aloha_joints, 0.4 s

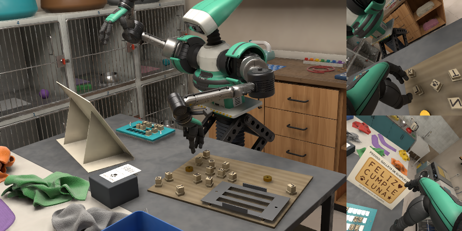R joints 127 38 -68 94 -96 107 -127, 479 -131 425, 0 0 -100, 100 0 0, 96, tips 15 -12 123, 21 106 124, 4 106 125, -13 107 122, -28 104 102. L joints 99 60 -94 77 119 -111 -129, 447 358 73, 0 0 -100, 86 51 0, 32, tips 15 -23 124, 24 -70 126, 6 -70 125, -10 -40 66, -21 -39 60. Torso joints 224. Base. Camera 1272 1498 667, -52 -80 -32, -83 56 -6
[1.724, 1.055, -1.642, 1.337, 2.081, -1.940, -2.244, 0.33, 0.015, -0.023, 0.124, 0.024, -0.070, 0.126, 0.006, -0.070, 0.125, -0.010, -0.040, 0.066, -0.021, -0.039, 0.060, 2.219, 0.670, -1.184, 1.640, -1.669, 1.872, -2.209, 1.00, 0.015, -0.012, 0.123, 0.021, 0.106, 0.124, 0.004, 0.106, 0.125, -0.013, 0.107, 0.122, -0.028, 0.104, 0.102, 0.224, 0.000, 0.000, 0.000]

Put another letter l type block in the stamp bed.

[1.709, 1.066, -1.639, 1.296, 2.060, -1.940, -2.295, 0.33, 0.015, -0.023, 0.124, 0.024, -0.070, 0.126, 0.005, -0.071, 0.125, -0.010, -0.040, 0.065, -0.021, -0.040, 0.059, 2.219, 0.669, -1.184, 1.640, -1.669, 1.872, -2.209, 1.00, 0.015, -0.012, 0.123, 0.021, 0.106, 0.124, 0.004, 0.106, 0.125, -0.013, 0.107, 0.122, -0.028, 0.104, 0.102, 0.224, 0.000, 0.000, 0.000]
